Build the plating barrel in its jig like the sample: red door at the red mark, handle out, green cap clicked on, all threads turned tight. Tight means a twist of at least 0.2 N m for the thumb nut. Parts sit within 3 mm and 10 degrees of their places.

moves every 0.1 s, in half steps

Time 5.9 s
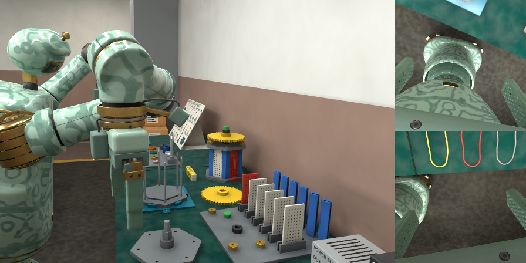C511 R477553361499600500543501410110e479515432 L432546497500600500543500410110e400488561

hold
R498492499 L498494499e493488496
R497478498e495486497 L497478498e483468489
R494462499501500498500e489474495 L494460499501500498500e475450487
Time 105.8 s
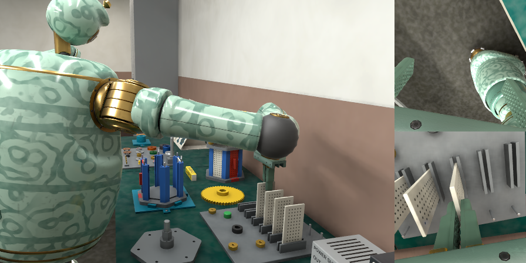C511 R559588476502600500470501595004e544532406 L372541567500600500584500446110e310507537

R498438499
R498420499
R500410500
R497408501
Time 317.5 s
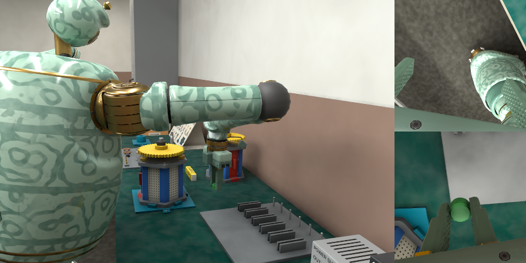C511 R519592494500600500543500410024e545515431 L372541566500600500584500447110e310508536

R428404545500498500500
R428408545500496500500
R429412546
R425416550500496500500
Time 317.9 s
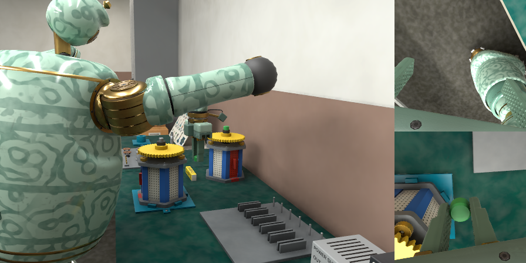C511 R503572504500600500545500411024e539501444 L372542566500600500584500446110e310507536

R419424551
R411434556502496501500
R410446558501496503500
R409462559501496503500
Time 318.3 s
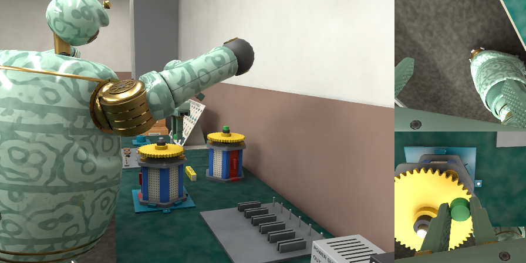C511 R484557516500600500548500412024e526490460 L372542566500600500584500446110e310507536

R414480555502496501500
R443500535
R474514515
hold
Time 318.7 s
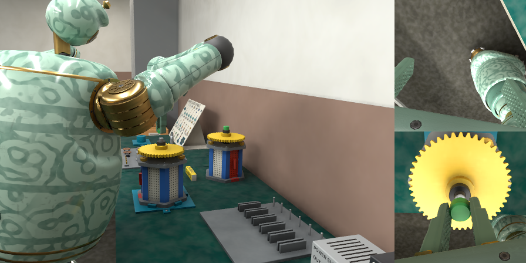C511 R471556525500600500549500413024e516489470 L372542566500600500584500446110e310507536

R503504499
R500500500
hold
hold
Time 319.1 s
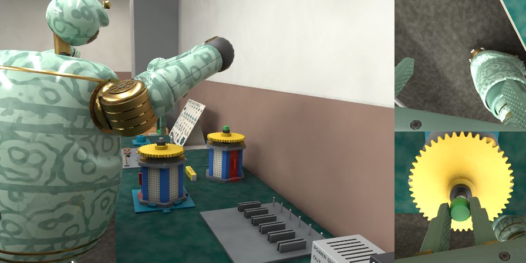C511 R471556525499600501549501413024e516489470 L372542566500600500584500446110e310507536

R501504498
R499510497
R499514497
R501516498
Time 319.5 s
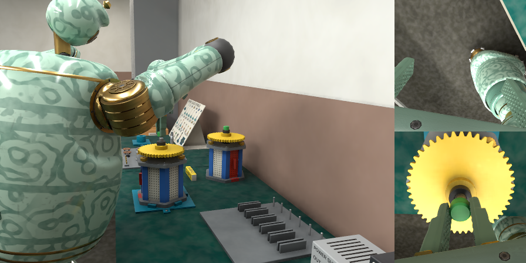C511 R471558525499600501549501413024e517490471 L372542566500600500584500446110e310507536

R501516498
R498516499
R498514499
R500510500
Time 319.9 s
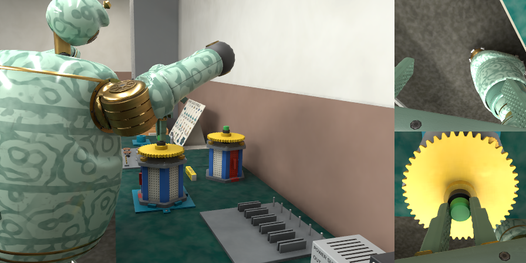C511 R471562525499600500549501413024e517492472 L372541566500600500584500446110e310507536

hold
R500502500
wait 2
R500508500
R498512499
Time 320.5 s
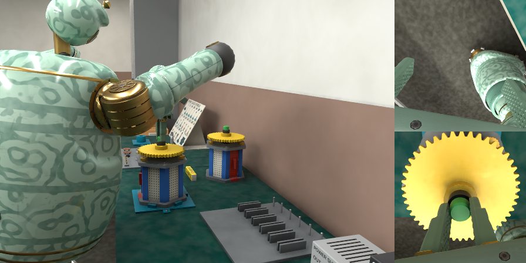C511 R471563525499600501549501413024e517492472 L372541566500600500584500446110e310507536

R499516497
R498518499
R500518500
hold
hold
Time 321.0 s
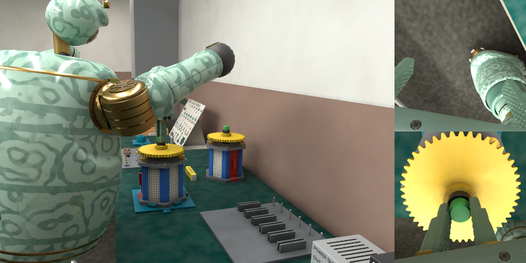C511 R471563525500600501549501413024e517493472 L372541566500600500584500446110e310507536

R500512500
R500506500
R500502500
R500498500
R500496500
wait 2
R500494500
R500492500
hold
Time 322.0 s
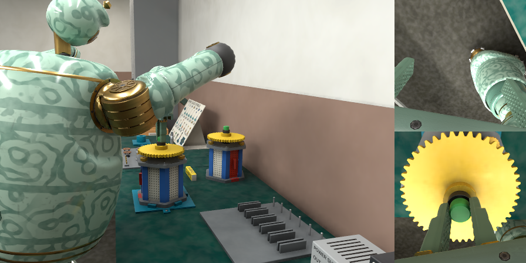C511 R471563525499600500549501413024e517493472 L372541566500600500584500446110e310507536

hold
R500492500500500500512
hold
hold
hold
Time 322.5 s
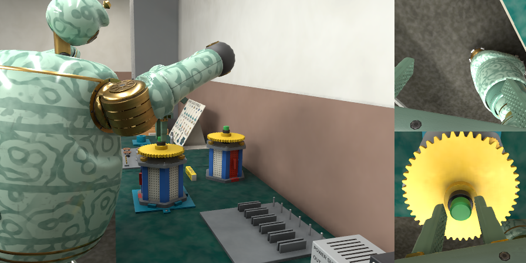C511 R471562525499600501549501413036e517492471 L372541566500600500584500446110e310507536

R499494497
R499486497
R500470496
R503452492
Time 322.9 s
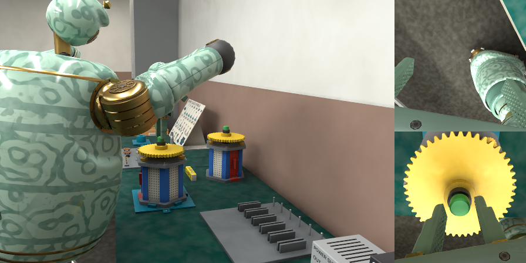C511 R471559525499600501549501413036e517490471 L372542566500600500584500446110e310507536

R509446477500500500524
R520452456
R531462435
R537468417
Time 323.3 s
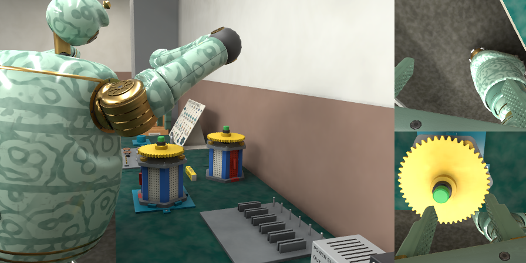C511 R475548516499600501549502413060e521483461 L372542566500600500584500446110e310507536

R542472409
R543476407e546496411
R540478412
R534480422
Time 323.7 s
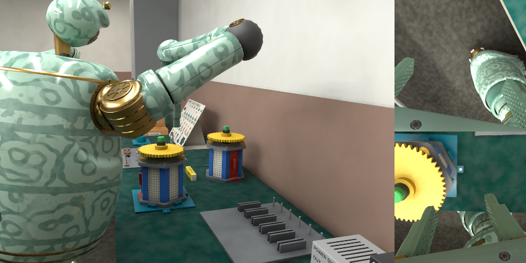C511 R484543496499600502550502413060e531482441 L372542566500600500584500446110e310508536

R525484440
R517490461
R510496480
R504498493
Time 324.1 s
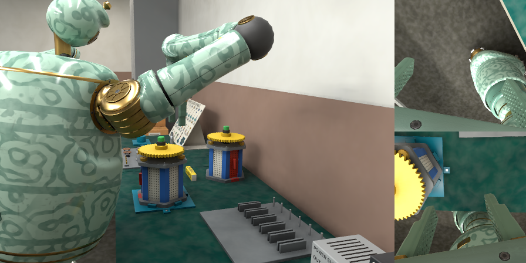C511 R488540487499600502550502413060e534482431 L372541566500600500584500446110e310508536

hold
hold
hold
hold
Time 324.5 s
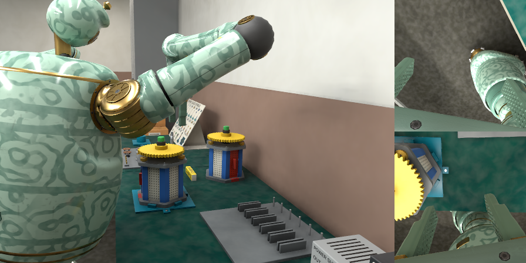C511 R488540487499600501549501413060e534482431 L372541566500600500584500446110e310508536

hold
hold
hold
hold
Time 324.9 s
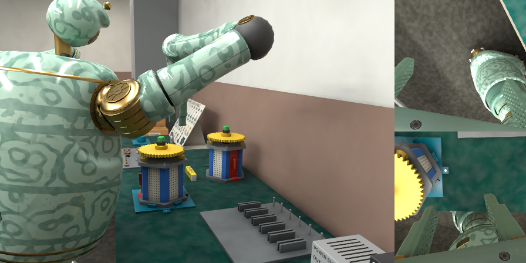C511 R488540487499600501549501413060e534482431 L372541566500600500584500446110e310508536

done
